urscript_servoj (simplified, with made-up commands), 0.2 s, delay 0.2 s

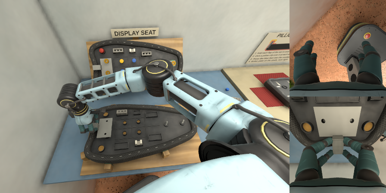R joints 84 0 -101 70 -92 78 94, 470 63 924, 0 0 -100, -92 40 0, 20, tips 19 -18 129, 19 19 130, -19 19 130, -19 -18 130. L joints -21 28 -41 51 -163 18 -30, 64 319 485, 0 0 -100, 48 -88 0, 112, tips 19 66 131, 19 -66 131, -19 -66 131, -19 66 131. Torso joints 757. Base. Head -29 50. Camera 120 -35 1452, 56 -31 -77, -48 -88 0
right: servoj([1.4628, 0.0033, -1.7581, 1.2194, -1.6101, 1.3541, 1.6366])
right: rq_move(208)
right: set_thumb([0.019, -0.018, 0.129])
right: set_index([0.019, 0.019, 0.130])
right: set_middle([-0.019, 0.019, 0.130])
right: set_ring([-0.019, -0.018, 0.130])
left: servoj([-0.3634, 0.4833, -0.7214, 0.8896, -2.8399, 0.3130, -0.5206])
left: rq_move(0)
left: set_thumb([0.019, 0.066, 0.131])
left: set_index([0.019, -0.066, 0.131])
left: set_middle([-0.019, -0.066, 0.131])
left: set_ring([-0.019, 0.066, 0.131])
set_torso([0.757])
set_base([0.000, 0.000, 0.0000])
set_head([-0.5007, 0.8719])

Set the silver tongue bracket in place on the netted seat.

right: servoj([1.4522, 0.0009, -1.7612, 1.2037, -1.6049, 1.3563, 1.6228])
right: rq_move(242)
right: set_thumb([0.019, 0.015, 0.109])
right: set_index([0.019, -0.030, 0.088])
right: set_middle([-0.019, -0.030, 0.088])
right: set_ring([-0.019, 0.030, 0.090])
left: servoj([-0.3631, 0.4831, -0.7217, 0.8887, -2.8396, 0.3124, -0.5209])
